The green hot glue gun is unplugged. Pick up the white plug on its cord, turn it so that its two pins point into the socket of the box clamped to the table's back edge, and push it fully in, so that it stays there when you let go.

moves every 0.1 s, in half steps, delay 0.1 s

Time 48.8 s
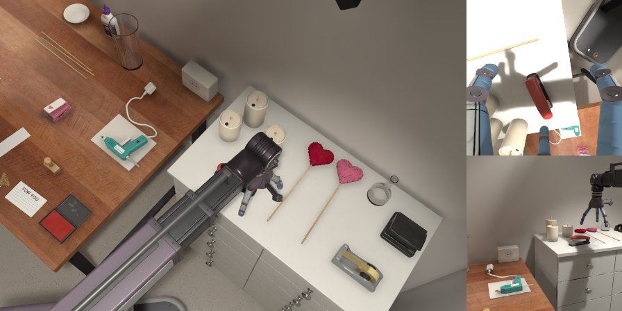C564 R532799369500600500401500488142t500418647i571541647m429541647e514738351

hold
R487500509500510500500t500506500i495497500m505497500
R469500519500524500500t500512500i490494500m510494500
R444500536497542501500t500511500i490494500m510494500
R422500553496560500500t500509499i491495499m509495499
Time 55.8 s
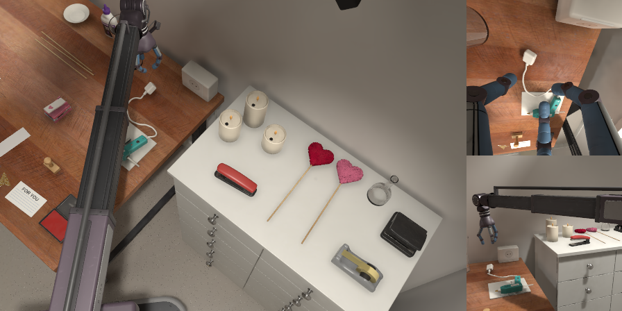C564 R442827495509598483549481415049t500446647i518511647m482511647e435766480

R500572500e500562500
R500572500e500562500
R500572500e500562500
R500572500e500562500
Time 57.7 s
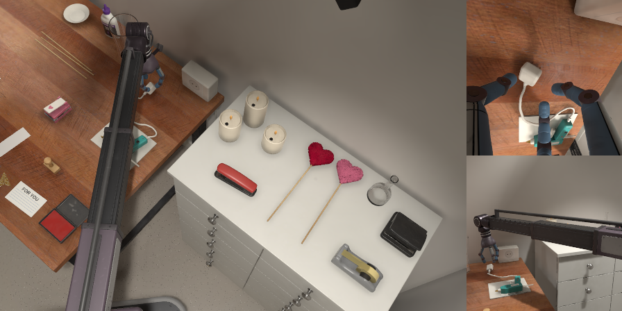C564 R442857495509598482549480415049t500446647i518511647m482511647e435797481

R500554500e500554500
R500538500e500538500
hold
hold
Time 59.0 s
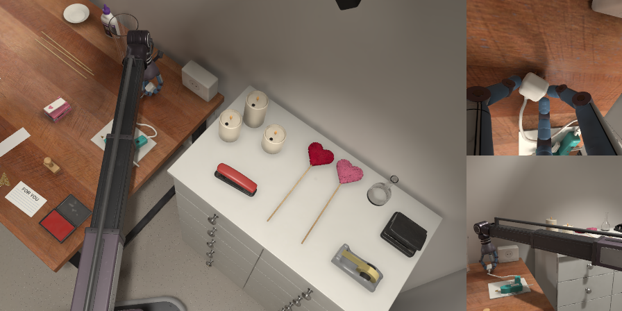C564 R441866495509598482549480415031t500454647i511506647m489506647e434806481

Rt500500499i494497499m504498499
Rt500510498i488493492m511493492
Rt500530491i470482473m529482473
Rt500545480i460476449m541476450
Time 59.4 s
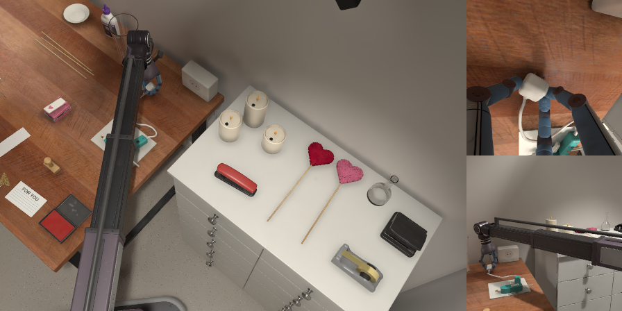C564 R441866495509598482549480415024t500455646i506504647m493504646e434806481

Rt500549476i458475442m542476443
Rt500548476
hold
Rm542474443
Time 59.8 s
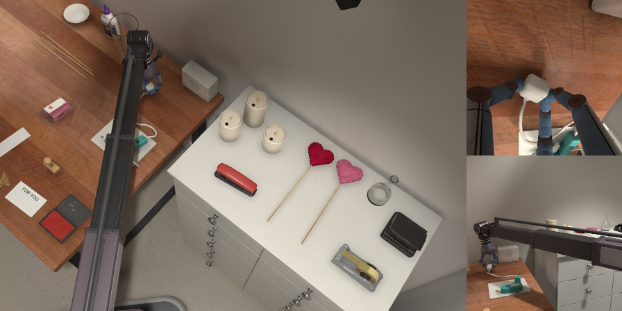C564 R441866495509598482549480415020t500459645i504505645m495505645e434806481

Rt500546477
hold
R500500500506498494500
R503498499515494483500
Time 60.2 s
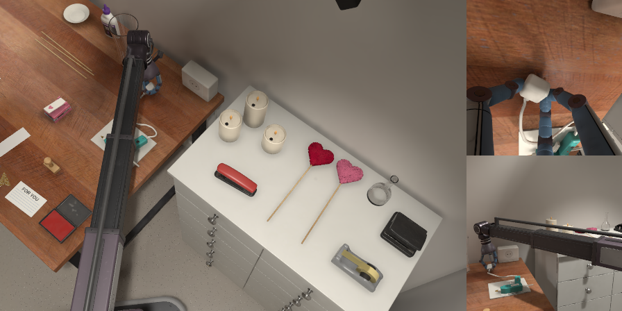C564 R441866495509598482549480415020t500460645i504505645m495505645e434806481

R506496499525488471500
R511486497537484460500
R517472496546478449500
R521452497555476442500
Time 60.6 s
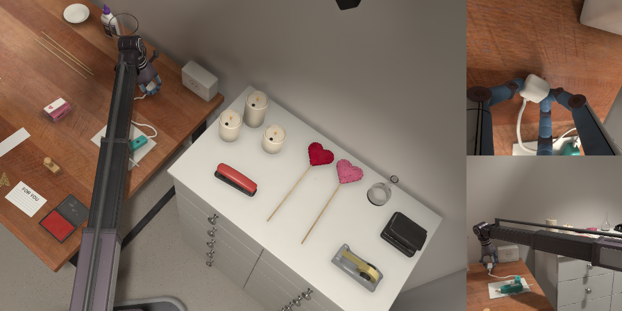C564 R443866496525597497551484415020t500460645i504505645m495505645e429806474

R527432495560472438500
R531412496564470439500
R536394495566468440500
R545378493567468443500
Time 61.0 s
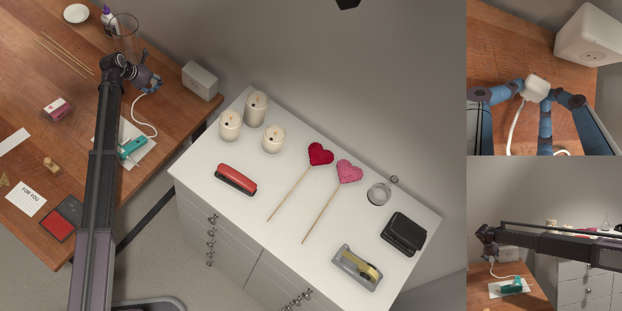C564 R448855496552579532560494420020t500460645i504505645m495505645e418806454

R564382488559464452500
R589404483547460466500
R614436472530462479500
R625464463516472489500
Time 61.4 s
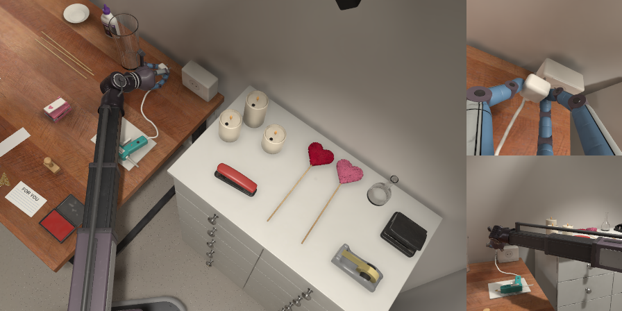C564 R459837495558551564574501432020t500460645i504505645m495505645e421806433

R615484456508482495500
R592494459
R563498467501496498500
R536498480
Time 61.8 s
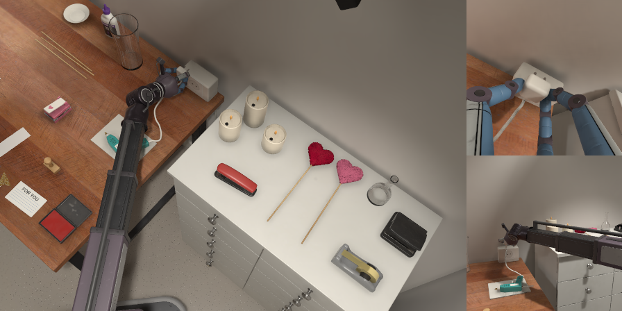C564 R476834490552546572580502441020t500460645i504505645m495505645e440806421

hold
hold
hold
R500500500
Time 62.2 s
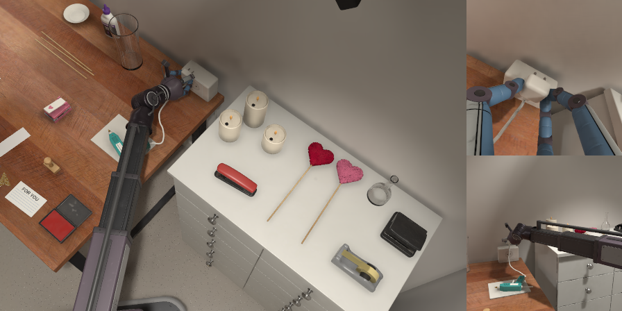C564 R479834488552545572581501441020t500460645i504505645m495505645e444806419

hold
hold
hold
hold
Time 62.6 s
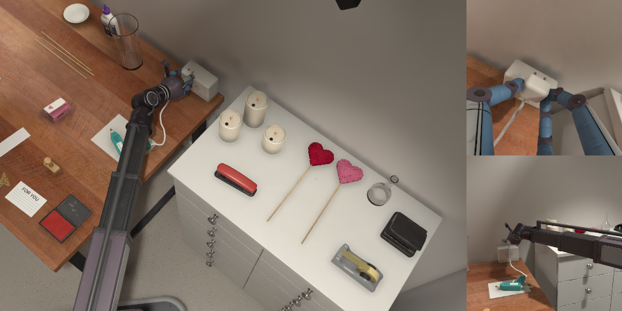C564 R479834488552545572580501441020t500460645i504505645m495505645e444806419

hold
R500510500e500510500
R500524500e500526500
R500544500e500542500
R500560500e501554503
R500574500e502560504
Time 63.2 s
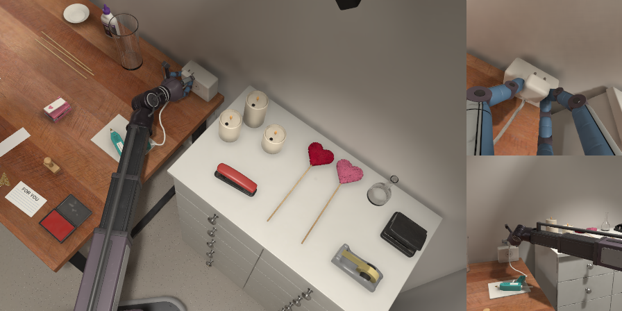C564 R479837488552545572580501441020t500460645i504505645m495505645e444809419

R500574500e502562504
R500572500e501562503
R500568500e502562501
R500566500e500562500
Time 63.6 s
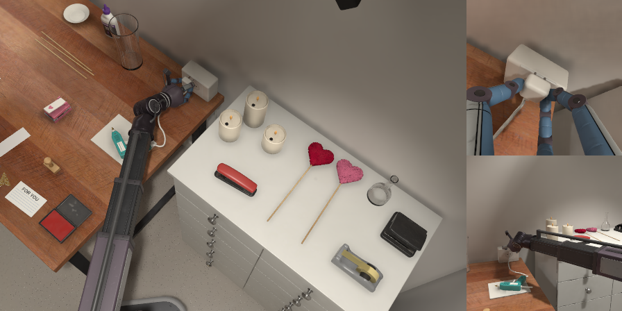C564 R479848488552547571580501441020t500460645i504505645m495505645e444819419

R500564500e500562500
R500554500e498562496
R500536500e498544496
hold
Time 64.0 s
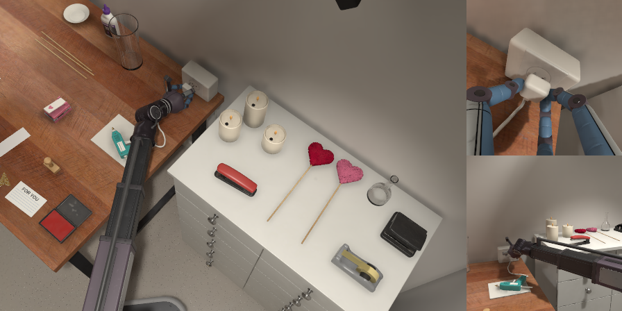C564 R479857488552546572580501441020t500460645i504505645m495505645e444829419

hold
R500500500
hold
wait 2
R503504502499500502500
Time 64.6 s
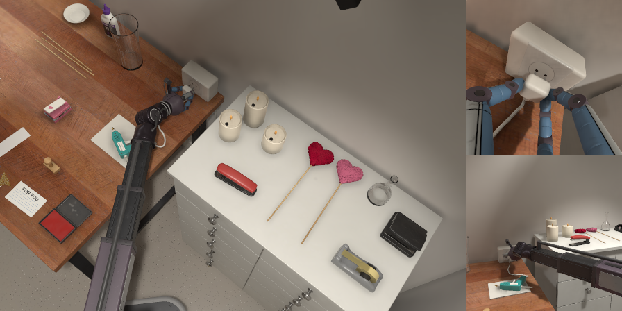C564 R479860488552545572580501441020t500460645i504505645m495505645e444832419

R506506506497500501500
R509508508496500502500
R510506511497500501500
R510502511
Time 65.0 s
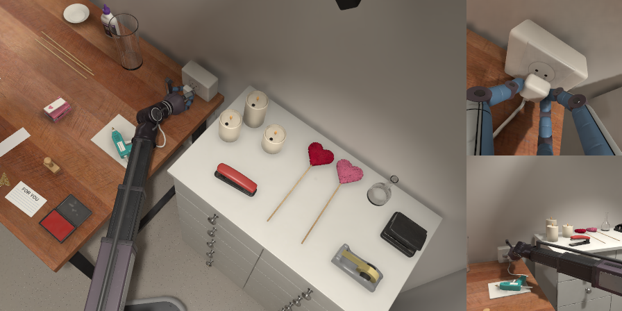C564 R480861489552547571580501441020t500460645i504505645m495505645e445832420

R510500511
R510500511
R510500511
R510500514
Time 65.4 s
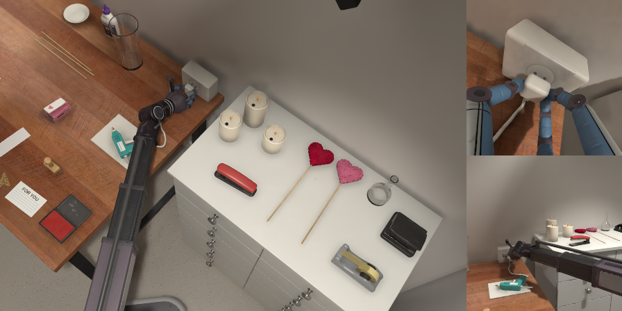C564 R481861490552547571580501441020t500460645i504505645m495505645e446832422

R510500514
R512500515
R514500516
R514500518
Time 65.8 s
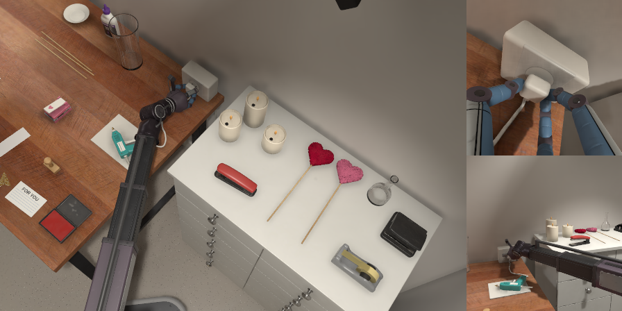C564 R482861492552547571581501441020t500460645i504505645m495505645e447832423

R513500517
R513500517
R515502521
R518500523
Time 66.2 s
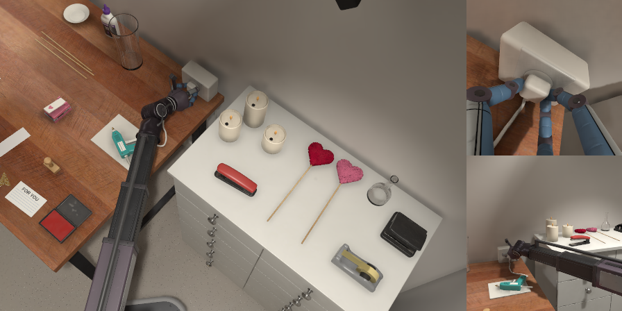C564 R483861493552547571581501441020t500460645i504505645m495505645e448832424

R519502526
R522502528
R521502527
R524502529
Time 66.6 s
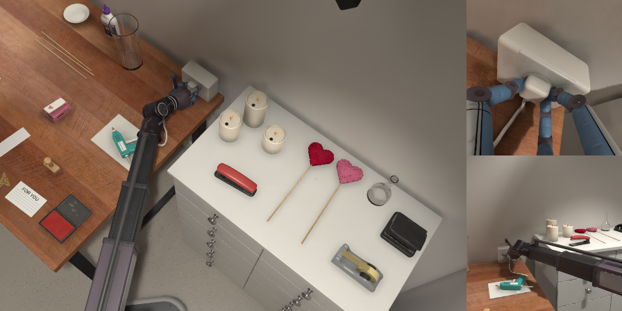C564 R484861494552548571581500441020t500460645i504505645m495505645e449832426

R502504501500500500500
R502502501
hold
hold
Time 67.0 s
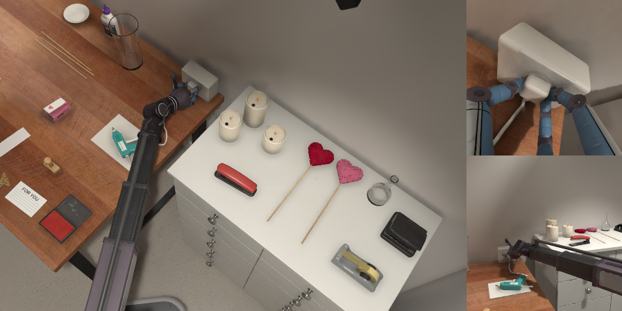C564 R484861494551547572581500442020t500460645i504505645m495505645e449832425

R502502504500502500500
hold
R503500502
R502500501500502500500
R501500498
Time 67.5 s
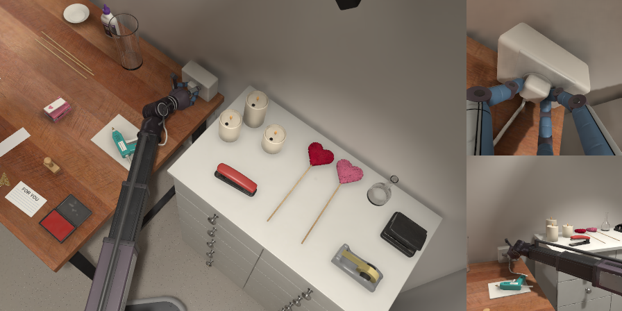C564 R484861494552547571581500441020t500460645i504505645m495505645e449832425

R499500497
R499500494
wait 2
Rt500506498i481486485m519487485
Rt500478499i504500501m496500501
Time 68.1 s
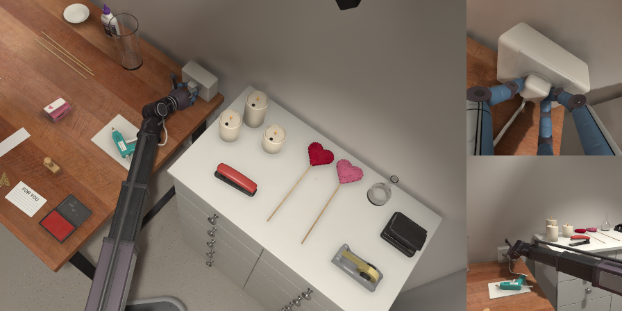C564 R484861494552547571581500441020t500460645i504505645m496505645e448832425

Rt500471498i504500501
Rt500471497
Rt500499501
Rt500514502i502499500m498499501
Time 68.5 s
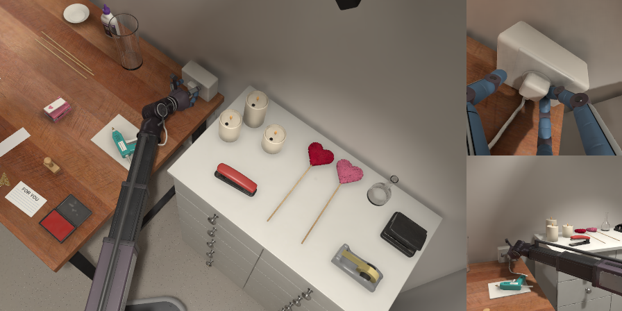C564 R484861493552547571581500441044t500430643i508506647m492506646e448832425

Rt500518502
R499500502i502498501m498498502
Ri502497500m498497501
Ri502496500m499496500
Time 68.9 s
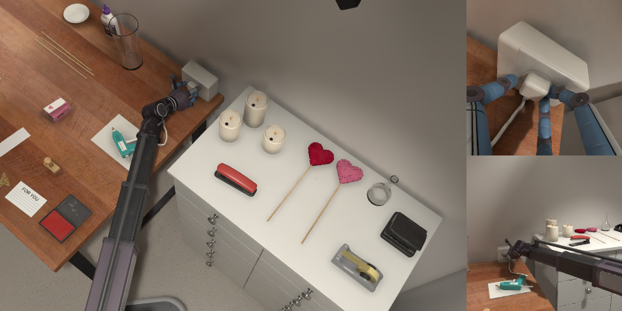C564 R484861493552547571580500441033t500448645i509506647m491506648e448832425

R499500502t500501501i501495500m500496499
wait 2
R495496497503500499500i500500499m500500499
R490490489505500496500t500500499i500500499m500501500
R482480477509500494500t500498499i501501500m499501500
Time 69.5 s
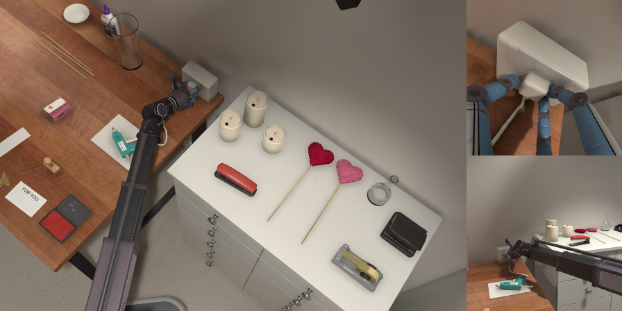C564 R484861493552547571580500441032t500449646i509505647m491505647e448832425

R475470465513500491500i502500500m498500500
R467462455517500487500t500497500i503501500m498500500
R462454448518500486500t500497500i503501500m497501500
R457450445520500484500t500492501i511506500m490506500
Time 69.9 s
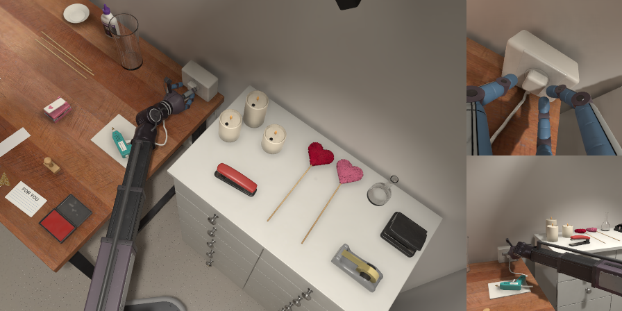C564 R480856488554539574580501441036t500447645i511506647m489506647e444832419

R456450446520500484500t500487501i519511500m481511499
R462454452518500486500t500484501i526515500m474515500
R470462462515500488500t500491500i524514499m475515499
R478472472511500490500t500498500
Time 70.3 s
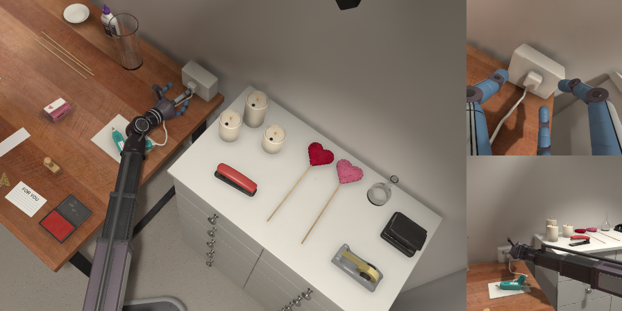C564 R473848479557527578580500441079t500431647i533518647m468518647e437832408

R486480482t500502500i508505499
R492488490505500496500t500503500i503502500m497502500
Rt500504500
Rt500505500
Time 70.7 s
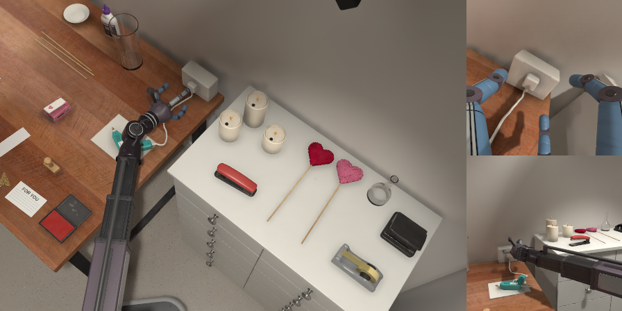C564 R471845476558521579580500441096t500433647i544525646m456525647e434832403

R500500500t500505500
Rt500504500
Rt500504500
Rt500504500
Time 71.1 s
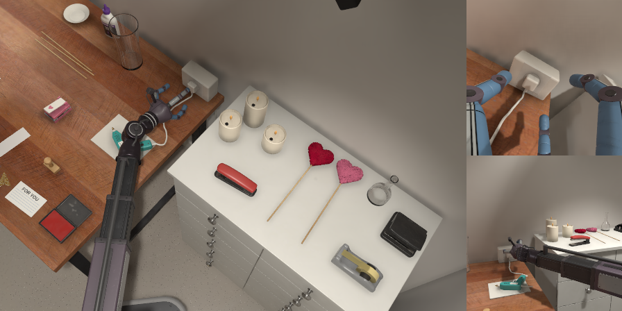C564 R471845476558521579581500441093t500439646i544525647m455525647e434832403

Rt500505500
Rt500505500
Rt500505500
Rt500504500
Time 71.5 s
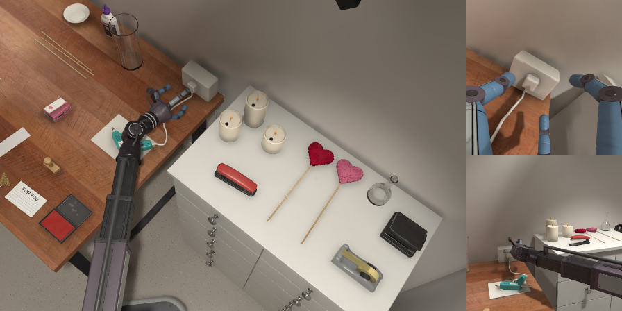C564 R471845476558521579581500441089t500444646i544525647m455525647e434832403

Rt500504500
hold
hold
hold
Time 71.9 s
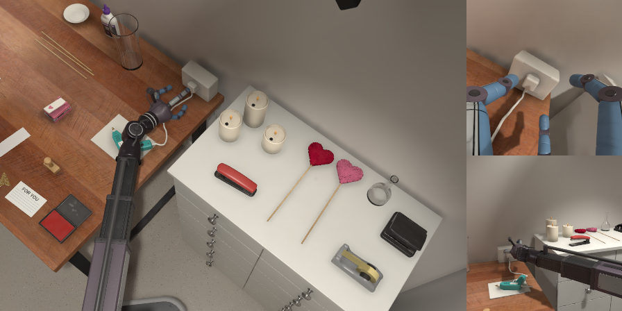C564 R471845476558521579581500441086t500449647i544525647m455525647e434832403

hold
hold
hold
hold
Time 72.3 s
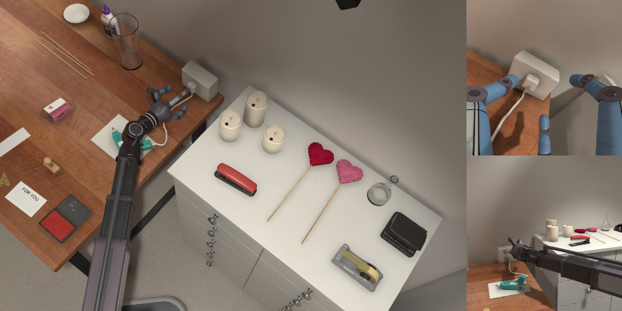C564 R471845476558521579581500441086t500449647i544525647m455525647e434832403

done
